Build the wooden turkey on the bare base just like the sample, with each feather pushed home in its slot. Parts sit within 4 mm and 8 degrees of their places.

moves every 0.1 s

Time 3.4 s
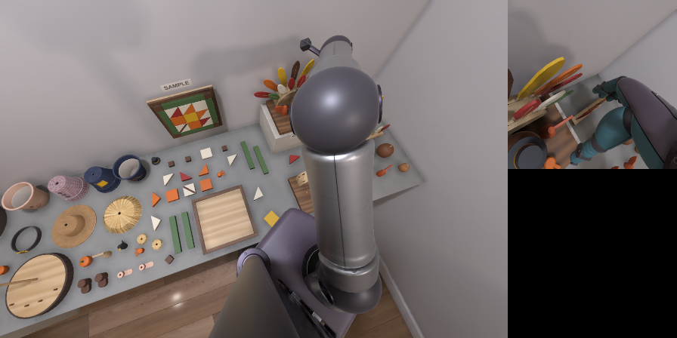C569 R568634383500600500567500575096t515488623i521606624m504606625r487607622l472604602e525545285 E542568

R500499498
hold
Ri501500500r500489501l500498501
Ri502500500m501500500r500458494l502476507
Ri502500500m502500500r502437467l506446496
R500499499m502500500r503450448l507439468
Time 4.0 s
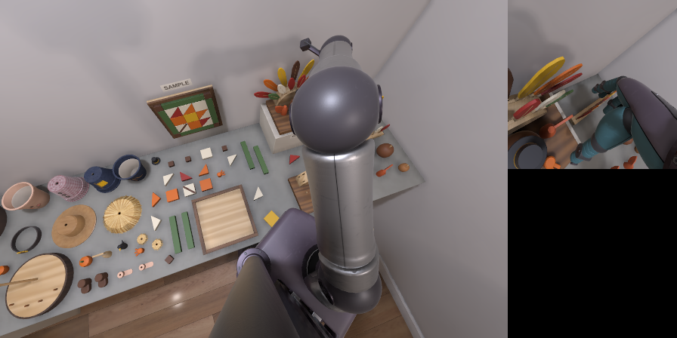C569 R568634383500600500567500575096t515488623i523605624m505606625r488562613l474576609e525544285 E542568

Rl505462455
Rl501489465
Rl500500486
Rt500501500i500499500m500499500r500501495l500501494
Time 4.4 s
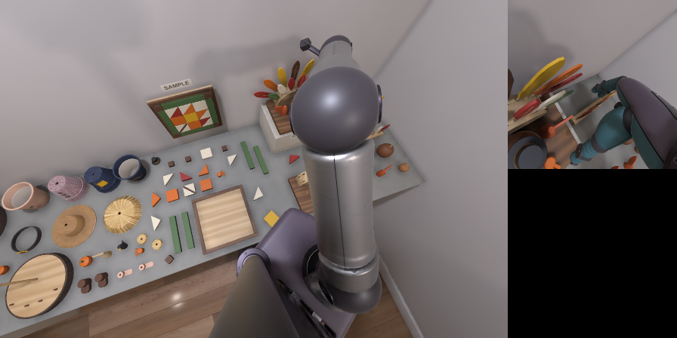C569 R568634383500600500567500575096t515488623i523606624m506606625r490539571l478538563e525545285 E542568

R502495495t500512501i500485501m500488500
R503489489
R507479479t500514501i501487500m500488500
R509469470t500512500i501489500m500488500
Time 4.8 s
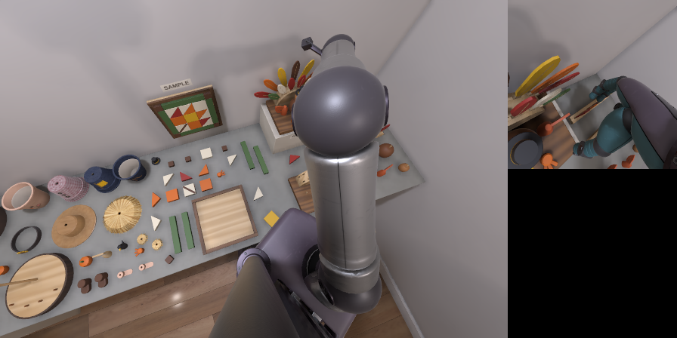C569 R569631381500600500567500575077t515500624i523590625m506594625r490540566l478539560e525542282 E542568

R512461463t500513500i500488500m500488500
R513458460t500512500i500488500m500488500
R512462463t500512500i500489500m500488500
R510469469t500510500i500495500m500489500
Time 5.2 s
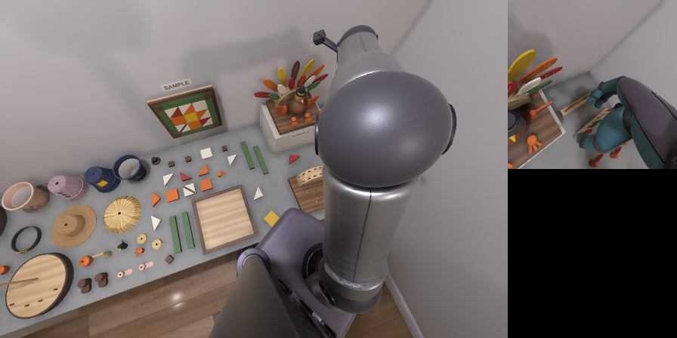C569 R572620371500600500567500575050t515514624i524577625m506581625r490540566l478539560e528533270 E542568

R507479478t500502500i500496500m500495500
Rt500502500m500497500
Rt500502500i500498500m500498500
Rt501511498i499494499m500494498r500500497l501501498
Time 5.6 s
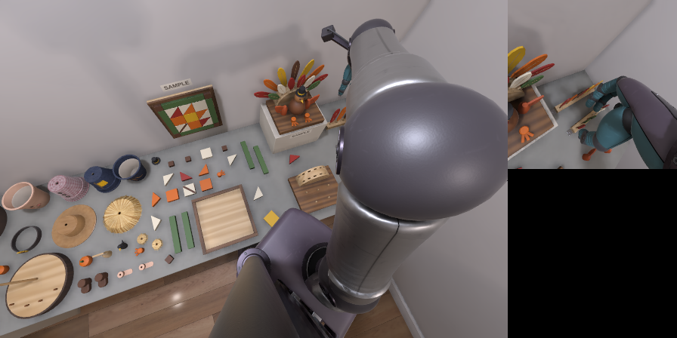C569 R575614365500600500567500575036t515520625i524571625m506572625r490540566l478539560e530530264 E542568

Rt500504499i500498499m500497499r500500499l500500499
Rt500499500i500501500m500501500
Rr500500501l500500501
Rr500500501
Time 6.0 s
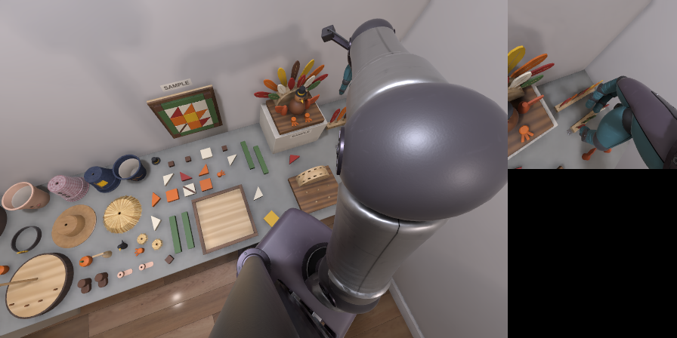C569 R575614365500600500567500575033t515523624i524571625m506571625r490540565l479539559e530530264 E542568

R500498498
R500498497
hold
hold
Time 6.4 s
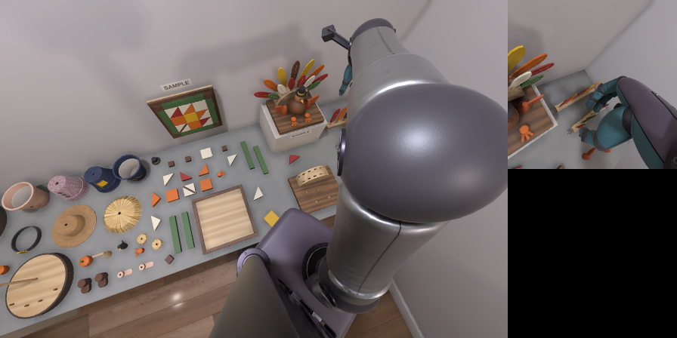C569 R575613364500600500567500575033t515523624i524571625m506571625r490540566l479539560e530530264 E542568

hold
hold
B500499502
B500495508
B500490517
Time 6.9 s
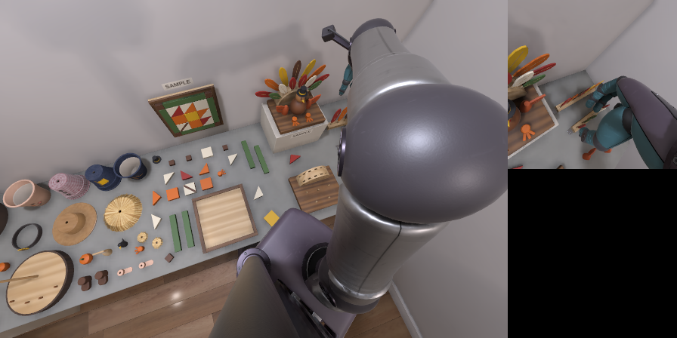C569 R574613364500600500566500575033t515523624i524571625m506571625r490540566l479539560e531530263 E542568

B501485525
B501480533
B502475541
B502471549
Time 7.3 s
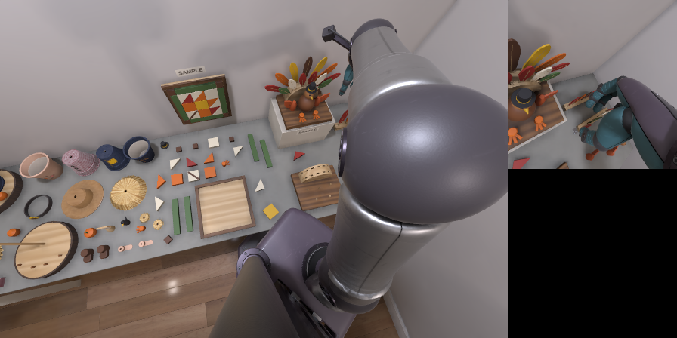C569 R571617360500600500566500576033t515523624i524571625m506571625r490540566l479539560e528534260 E542568

B503467555
B503464561
B503460567
B504457572
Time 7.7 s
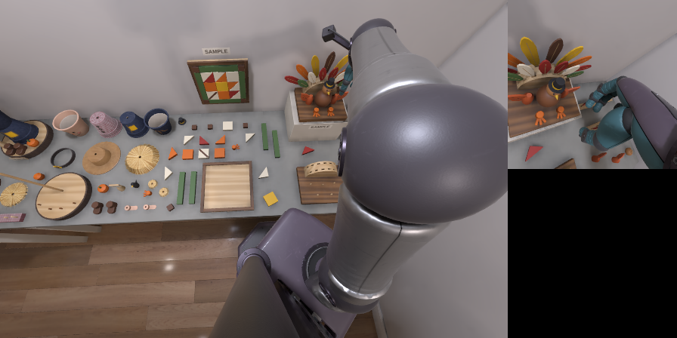C569 R573616364500600500564500577033t515523624i524571625m506571625r490540566l479539560e531533264 E542568

B505455576
B505453580
B505451582
B505450584
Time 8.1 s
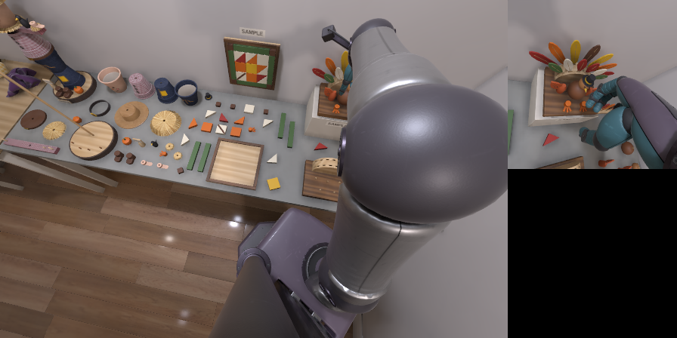C568 R575617367500600500564500577033t515523624i524571625m506571625r490540566l479539560e533533267 E542568

B505450585
B505450585
B505451584
B505452582
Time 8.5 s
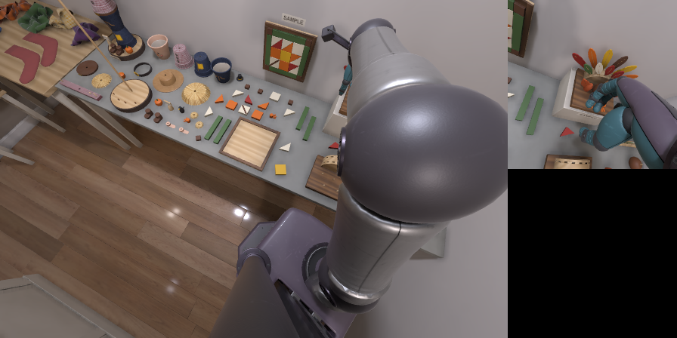C568 R571616365500600500564500577033t515523624i524571625m506571625r490540566l479539560e530532265 E542568

B505453580
B505454576
B504457572
B504460567
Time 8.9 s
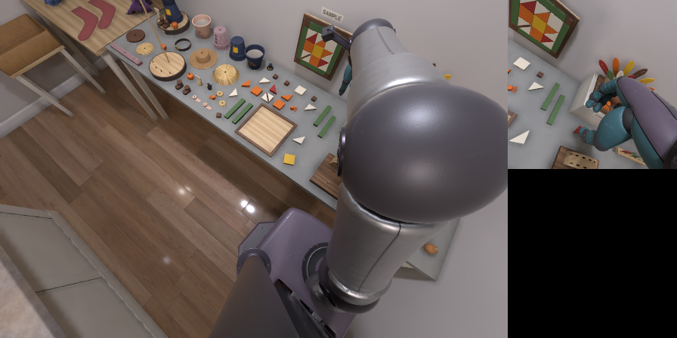C568 R572617366500600500565500576033t515523624i524571625m506571625r490540566l479539560e530534266 E542568

B503464562
B503467556
B502471549
B502476541
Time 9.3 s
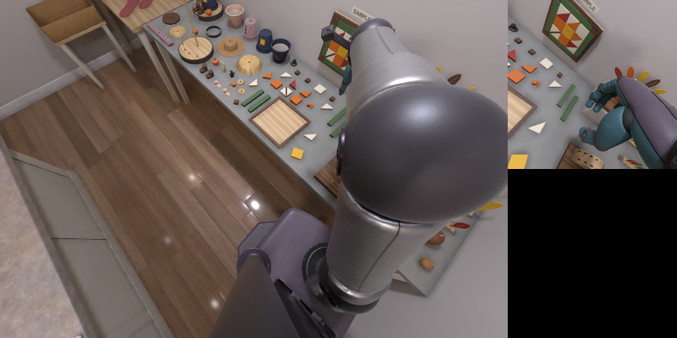C569 R573616365500600500565500576033t515523624i524571625m506571625r490540566l479539560e530533265 E542568

B501480533
B500485526
B500490518
B500495509
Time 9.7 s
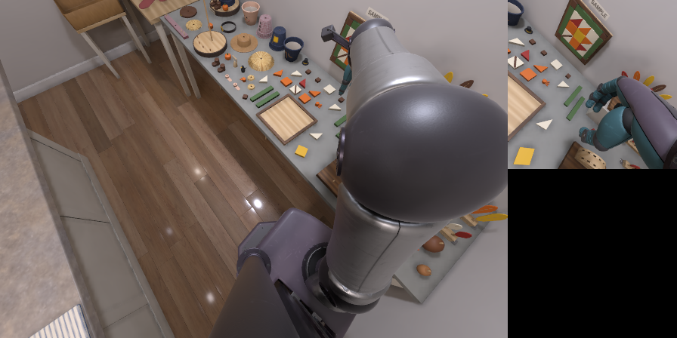C569 R578617368500600500566500575033t515523624i524571625m506571625r490540566l479539560e534534267 E542569

hold
hold
hold
hold
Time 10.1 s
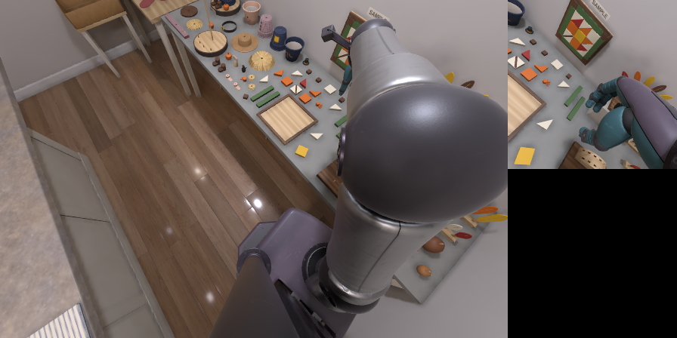C569 R579617367500600500566500575033t515523624i524571625m506571625r490540566l479539560e534534267 E542568

hold
R500503498e500504501
R500508499e499509501
R500516499e499517501
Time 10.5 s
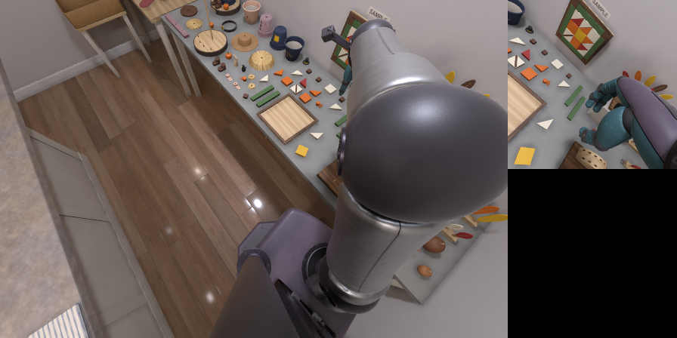C568 R574614369500600500567500574033t515523624i524571625m506571625r490540566l479539560e529530269 E542568

R500523499e499523501
R500529498e499527502
R500532498e499528502
R500531498e499528502
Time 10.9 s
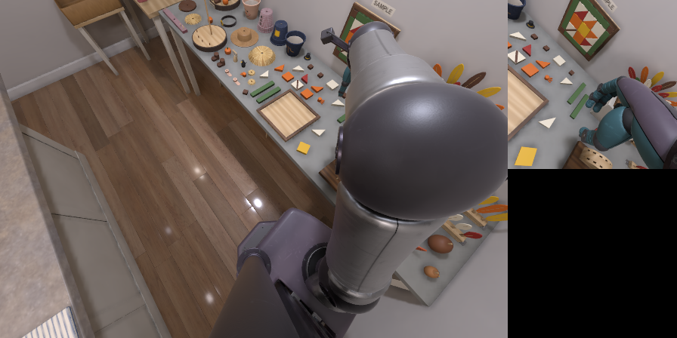C569 R576619366500600500567500574033t515523624i524571625m506571625r490540566l479539560e531533266 E542568

R500527499e500528501
R500526499e500528500
R500526499e500528500
R500527499e499528500
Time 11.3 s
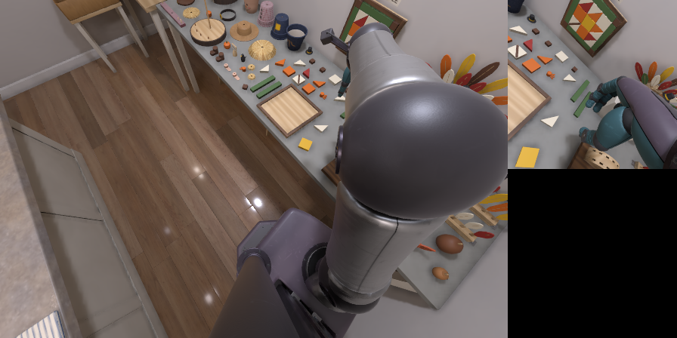C570 R574620362500600500566500575033t515523624i524571625m506571625r490540566l479539560e530534262 E542568

R500526499e499528500
R500526498e499528500
R500526498e500528500
R500527498e500528500
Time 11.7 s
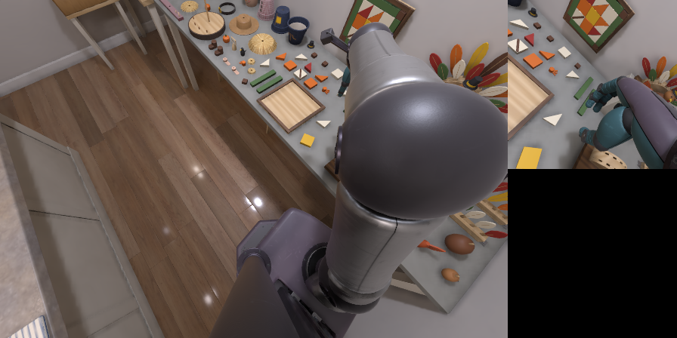C569 R573619365500600500567500574033t515523624i524571625m506571625r490540566l479539560e527533265 E542568

R500528499e500528501
R500526499e500528500
R500526499e500528500
R500526499e500528500
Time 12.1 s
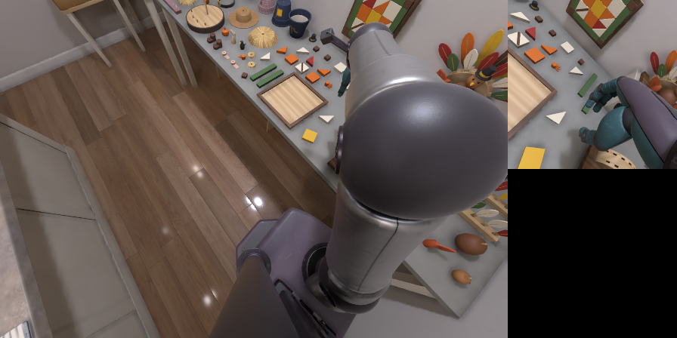C569 R577619365500600500567500574033t515523624i524571625m506571625r490540566l479539560e532533265 E542568

R500526498e500528500
R500522498e500527499
R500516498e500523498
hold
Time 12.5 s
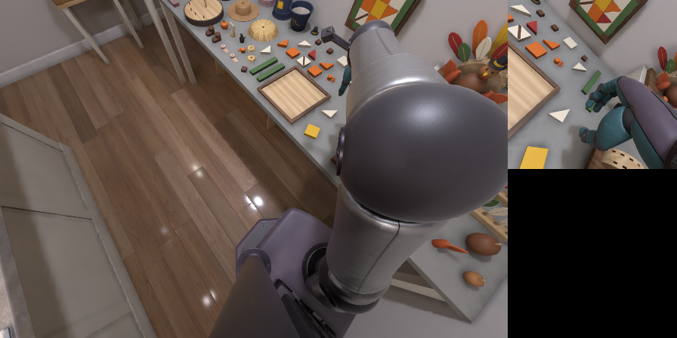C569 R572615367500600500566500575033t515523624i524571625m506571625r490540566l479539560e528531267 E542568

hold
R501501499
hold
hold
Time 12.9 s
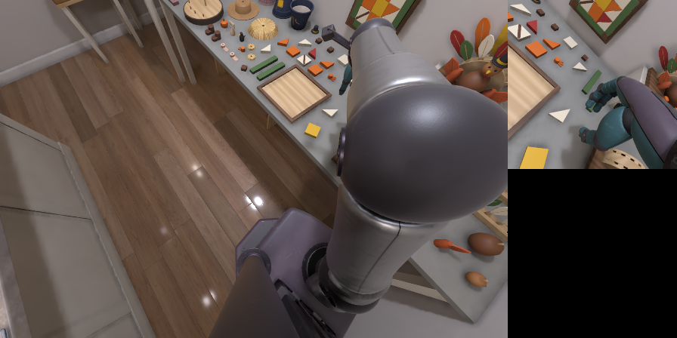C569 R576615364500600500566500575033t515523624i524571625m506571625r490540566l479539560e531532264 E542568

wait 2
E493497
E471487
E439472
E405456
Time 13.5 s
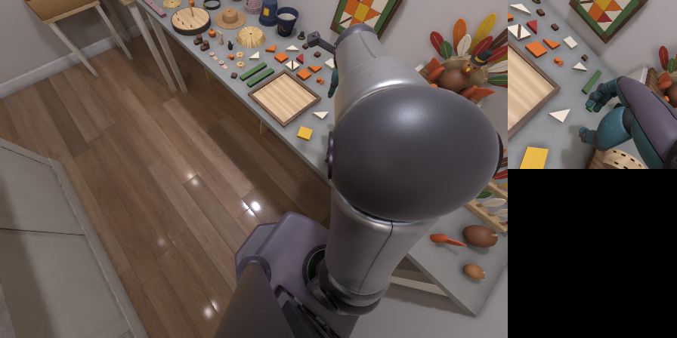C567 R564616371500600500562500579033t515523624i524571625m506571625r490540566l479539560e526532268 E536566

E377442
E360434
E356433
E365437
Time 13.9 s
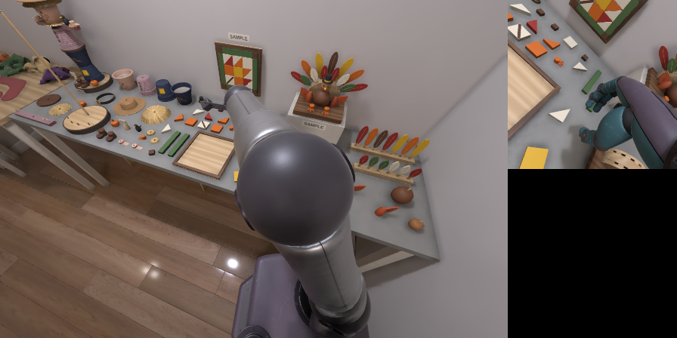C553 R486621380500600500516500599033t515523624i524571625m506571625r490540566l479539560e502538271 E505551

E388448
E421463
hold
hold
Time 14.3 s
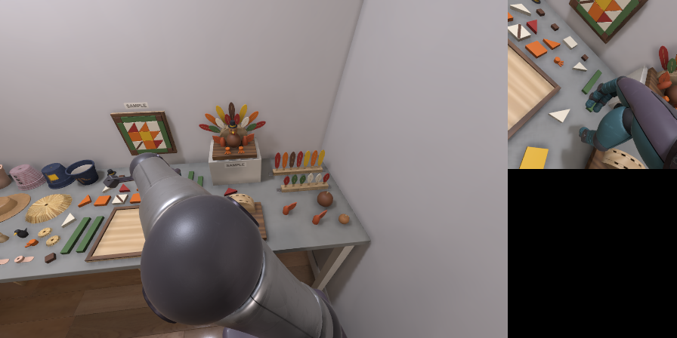C541 R427622360500600500470500595033t515523624i524571625m506571625r490540566l479539560e491539270 E482541

hold
hold
hold
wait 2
R493499506500498500500
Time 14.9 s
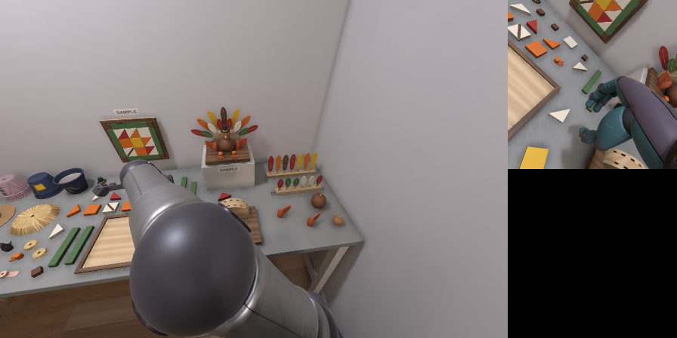C539 R422623357500600500466500594033t515523624i524571625m506571625r490540566l479539560e489539270 E480540

R483499515500495500500
R469499527500491500500
R459499537500488500500
R452500543500486501500
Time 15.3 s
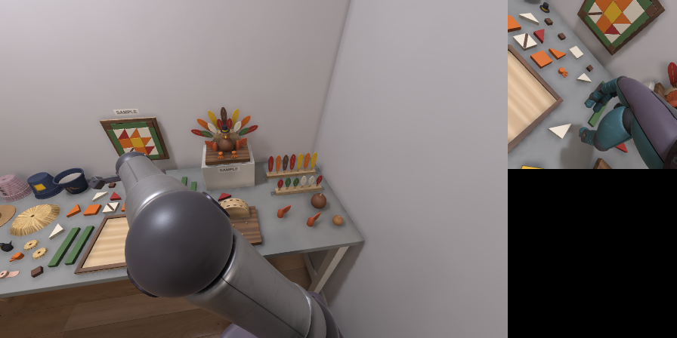C539 R414622364501600500459500591033t515523624i524571625m506571625r490540566l479539560e483542277 E480540

R448501546500486501500
R448505546500485501500
R449512544500484501500
R455527540500484501500
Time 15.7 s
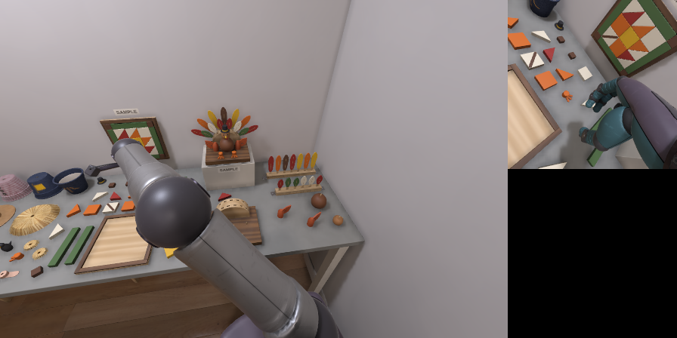C540 R395625380501600500442501582033t515523624i524571625m506571625r490540566l479539560e473553293 E480540

R461541535500484501500
R466552531500485501500
R469556527501485502500
R471558525501486502500
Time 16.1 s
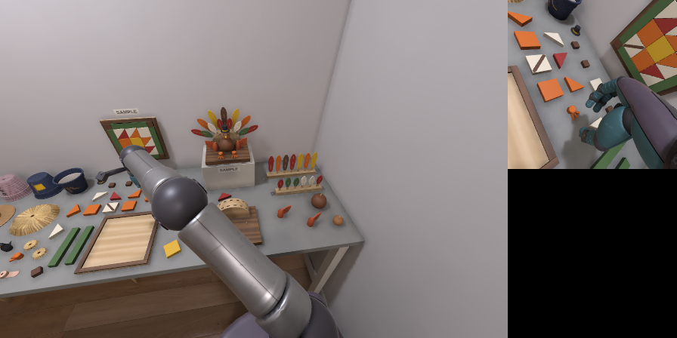C540 R383641390501600500430501571033t515523624i524571625m506571625r490540566l479539560e467568309 E480540

R474556522501487501500
R482550516500490501500
R489540510
R496525504
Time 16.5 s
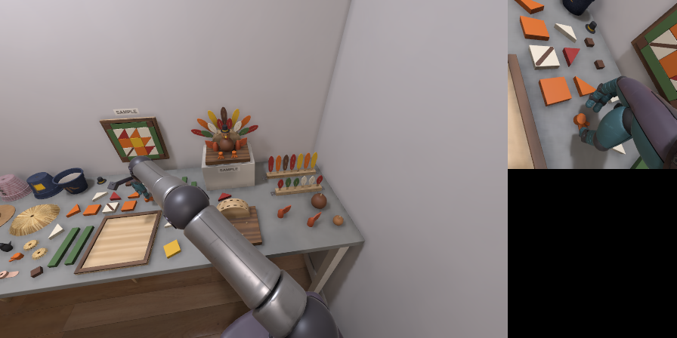C540 R377656395500600500422501563033t515523624i524571625m506571625r490540566l479539560e463584319 E480540

hold
hold
hold
hold
R501504499501499500500
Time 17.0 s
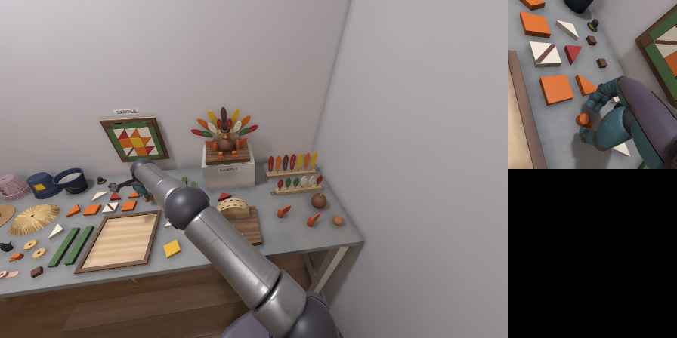C540 R377659395500600500422500563033t515523624i524571625m506571625r490540566l479539560e463586320 E480540

R501509499501498500500
R501514499
R501514499
R501511499500499500500
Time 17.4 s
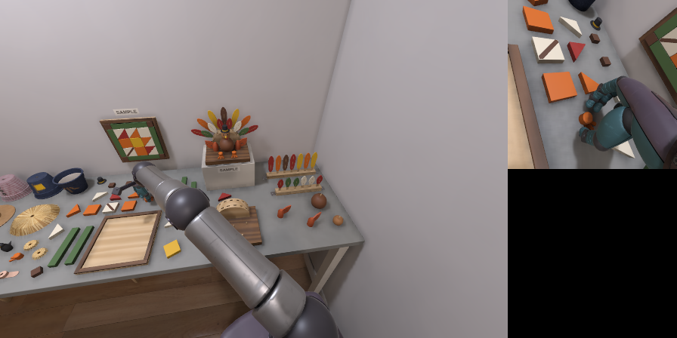C540 R377662395500600500421500562033t515523624i524571625m506571625r490540566l479539560e463587321 E480540

hold
hold
hold
Rt500505500i500496500m500496500
hold
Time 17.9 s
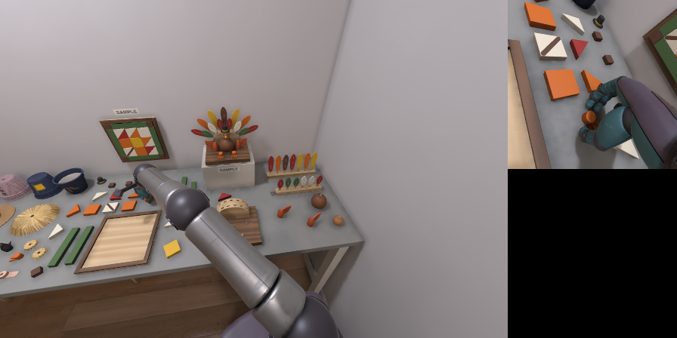C540 R377664395500600500421500561032t515523624i524570625m506570625r490540566l479539560e463588321 E480540

Ri500496500m500496500
Rt500504500i500496500m500496500
Ri500496500m500496500
Rt500503500i500496500m500496500
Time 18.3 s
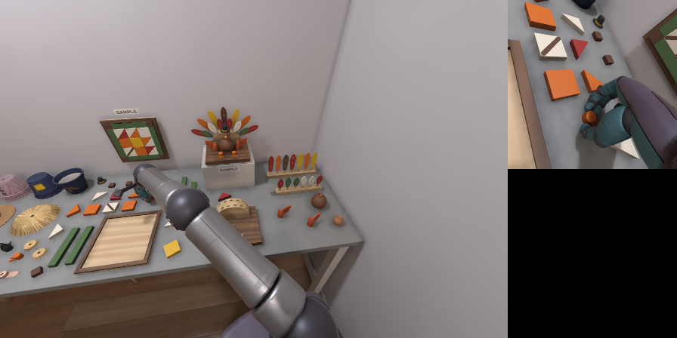C540 R377664395500600500421500561022t515529624i524565625m506565625r490540566l479539560e463588321 E480540

Rt500503500i500495500m500496500
Rt500503500i500495500m500496500
Rt500504500i500495500m500496500
Rt499499500i500495500m500495500
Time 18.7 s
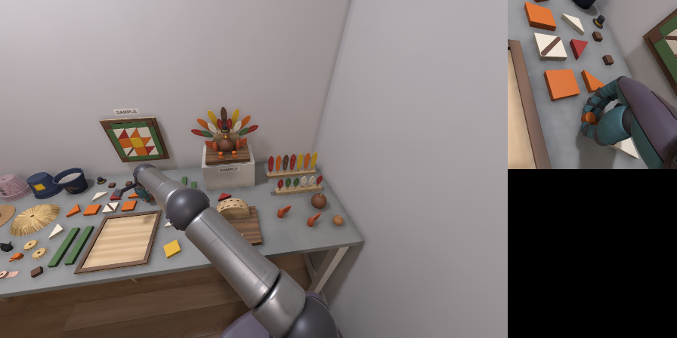C540 R377664395500600500421500561014t515531624i524560626m506561625r490540566l479539560e463588321 E480540

Rt500503499i500499499m500499499
Rt500508498i499498499m500498499r500500498l500500498
Rt501514496i499497498m500497498r500500497l501500497
Ri499495498
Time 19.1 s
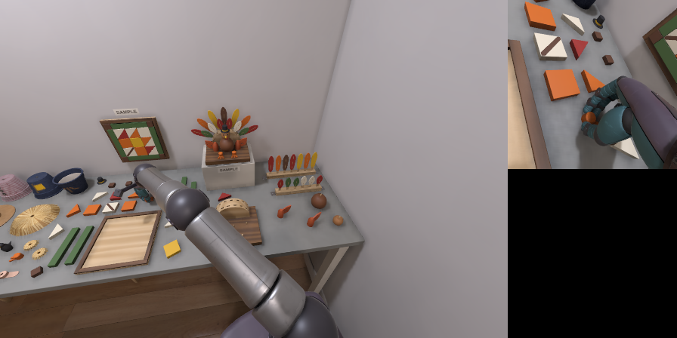C540 R377664395500600500421500561012t515532624i524559625m506560625r490540565l479539558e463588321 E480540

R501498499i499494498m500494498r500500497l501501497
R501493499m500494497r500500497
R501487499r500500497l500500498
R501481500r500500497l500500498
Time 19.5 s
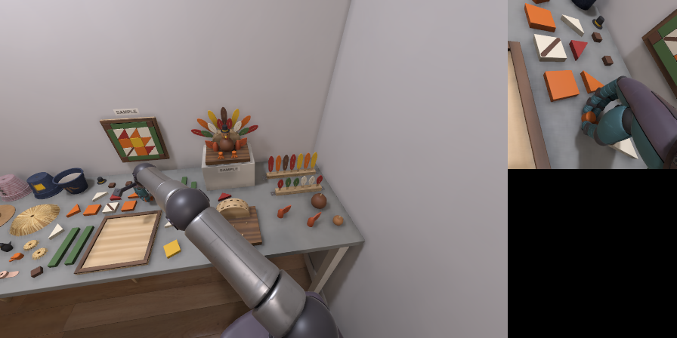C540 R377663395500600500421500561011t515533624i524559625m506560625r490540561l479540555e463587321 E480540

R501477500
R501474500t501511497r500501497l500501498
R501474500
R501479499
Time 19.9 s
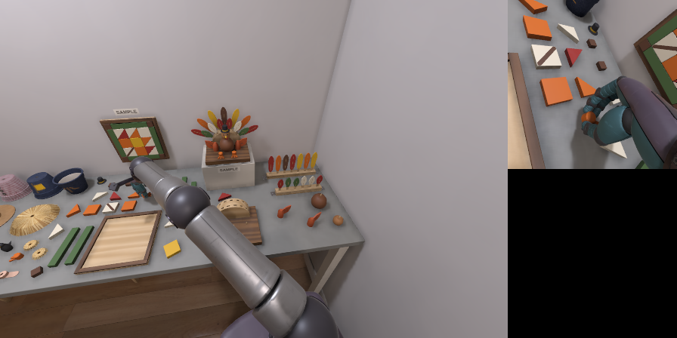C540 R377655395500600500421500561011t515533624i524559625m506560625r491541558l479541552e464585320 E480540

Rr499501499l500501499
hold
hold
Rr500501499
hold
